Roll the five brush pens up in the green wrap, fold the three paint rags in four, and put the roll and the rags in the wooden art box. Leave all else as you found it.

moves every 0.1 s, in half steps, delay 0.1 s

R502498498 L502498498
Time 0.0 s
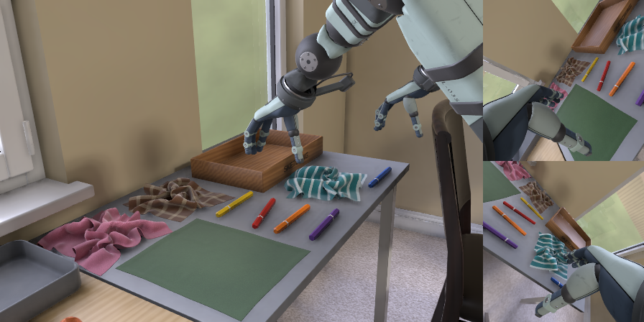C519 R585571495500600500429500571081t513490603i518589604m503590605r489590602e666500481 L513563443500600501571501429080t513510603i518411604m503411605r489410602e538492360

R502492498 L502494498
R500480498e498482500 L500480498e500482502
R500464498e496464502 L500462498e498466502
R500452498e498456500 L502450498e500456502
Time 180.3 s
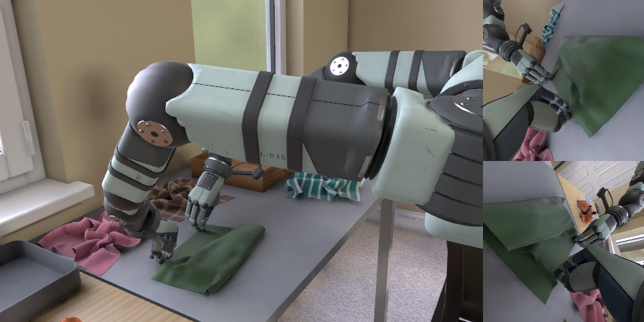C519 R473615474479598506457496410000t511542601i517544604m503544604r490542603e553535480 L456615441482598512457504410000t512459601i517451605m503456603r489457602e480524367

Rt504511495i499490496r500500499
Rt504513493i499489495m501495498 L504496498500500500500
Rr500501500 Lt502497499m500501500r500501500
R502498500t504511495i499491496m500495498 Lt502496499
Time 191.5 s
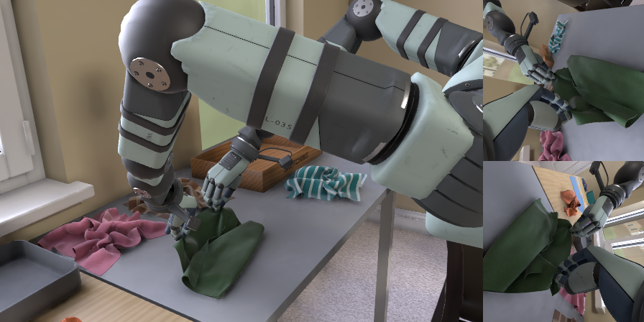C519 R484601468475595516434495426000t513537602i517548605m504547604r489544602e564509484 L466600436476595518457506410000t512460602i518451606m503455604r489458602e483508357

hold
hold
hold
hold
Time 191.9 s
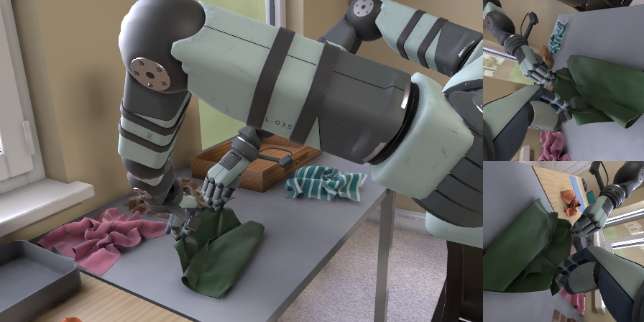C519 R484601468475595516434495425000t513537602i517548605m504547604r489544602e564509484 L466600436476595518457506410000t512460602i518451606m503455604r489458602e483508357

hold
hold
hold
R504496498 L504496500
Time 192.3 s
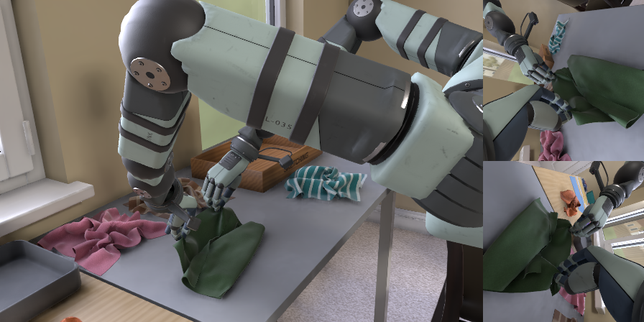C519 R484601468475595516434495425000t513537602i517548605m504547604r489544602e564509484 L466600436476595518457506410000t512460602i518451606m503455604r489458602e483508357

R504492498 L504494500
R504488498 L504492498
R506488498 L504490498
R506486498 L504488498
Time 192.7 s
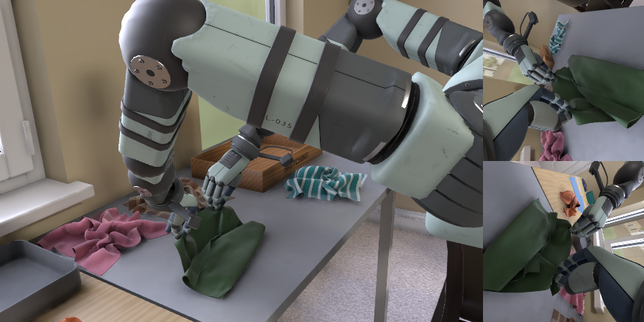C519 R484600468475595516434495425000t513537602i517548605m504547604r489544602e564508484 L466599436476595518457506410000t512460602i518451606m503455604r489458602e483507357

R506484498 L504488498
R506482496498500500500 L506486498
R506484496 L506486498
R506484496 L506486498
